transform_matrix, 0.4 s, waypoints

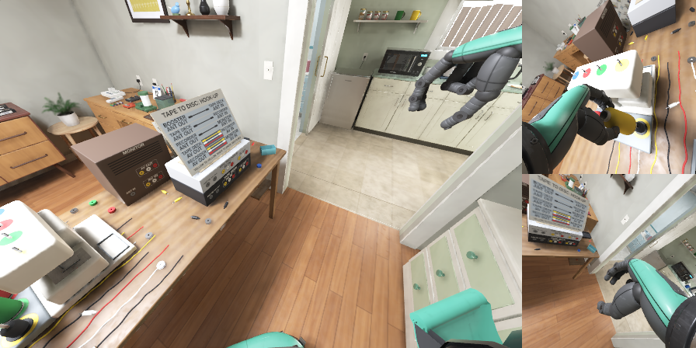R 314 -398 544, 14 0 -99, 99 0 14, 44, tips 16 17 125, 24 76 125, 6 76 125, -10 40 66, -21 39 59. L 353 569 230, 1 0 -100, -99 13 -1, 34, tips 15 -20 124, 24 -69 125, 6 -70 125, -10 -43 56, -22 -42 51. Base. Head -15 38. Camera 103 -23 656, 73 -21 -65, -27 -96 1
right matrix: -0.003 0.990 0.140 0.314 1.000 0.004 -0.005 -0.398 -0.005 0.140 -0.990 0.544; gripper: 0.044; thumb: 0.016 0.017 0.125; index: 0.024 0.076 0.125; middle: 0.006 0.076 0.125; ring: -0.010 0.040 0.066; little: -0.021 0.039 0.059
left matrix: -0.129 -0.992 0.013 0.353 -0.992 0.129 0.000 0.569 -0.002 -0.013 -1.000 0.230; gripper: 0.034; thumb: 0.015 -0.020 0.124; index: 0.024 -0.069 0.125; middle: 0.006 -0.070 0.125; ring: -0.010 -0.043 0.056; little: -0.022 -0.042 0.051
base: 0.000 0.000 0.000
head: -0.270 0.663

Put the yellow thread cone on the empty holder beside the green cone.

right matrix: -0.004 0.990 0.140 0.314 1.000 0.004 -0.005 -0.398 -0.005 0.140 -0.990 0.544; ring: -0.010 0.041 0.065
left matrix: -0.129 -0.991 0.019 0.353 -0.992 0.129 -0.011 0.566 0.008 -0.020 -1.000 0.214; gripper: 0.020; thumb: 0.016 -0.039 0.120; index: 0.022 -0.058 0.122; middle: 0.006 -0.062 0.122; ring: -0.011 -0.042 0.056; little: -0.021 -0.041 0.051
